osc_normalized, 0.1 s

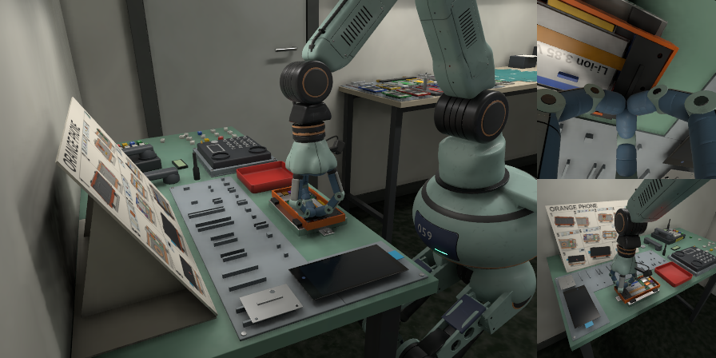R 411 65 32, -1 11 -99, 11 99 11, 2, tips 0 -10 133, 7 5 134, -7 4 132. Base. Camera 739 673 394, -34 -86 -38, -92 38 -4

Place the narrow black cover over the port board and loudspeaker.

[0.001, 0.000, -0.010, 0.004, 0.019, 0.000, 1.00, 0.000, 0.000, 0.000, 0.000, 0.000, 0.000, 0.000, 0.000, 0.000, 0.000, 0.000, 0.000]
